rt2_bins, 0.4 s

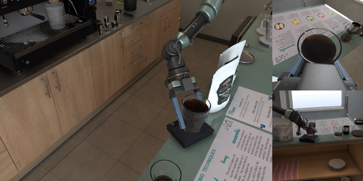R 550 88 73, 76 12 -64, 17 -99 0, 70. Camera 1022 -188 604, -77 15 -62, 19 98 1

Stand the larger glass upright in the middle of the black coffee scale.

0 125 133 126 128 128 129 64
